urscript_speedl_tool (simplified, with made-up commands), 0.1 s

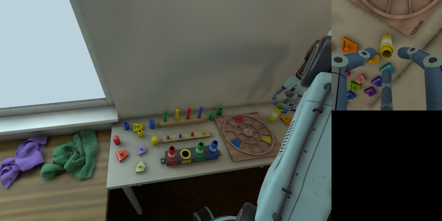R 542 534 525, -1 100 -1, -15 1 99, 41, tips 0 -29 147, 25 14 147, -25 14 147. Base. Camera 661, 0 74 67, 100 0 0

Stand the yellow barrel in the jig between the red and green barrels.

speedl(in_tool([-0.006, -0.004, 0.000, 0.00, 0.00, 0.00]), a=5)
rq_move(180)
set_thumb([0.000, 0.000, 0.000])
set_index([0.000, 0.000, 0.000])
set_middle([0.000, 0.000, 0.000])
set_base([0.000, 0.000, 0.00])
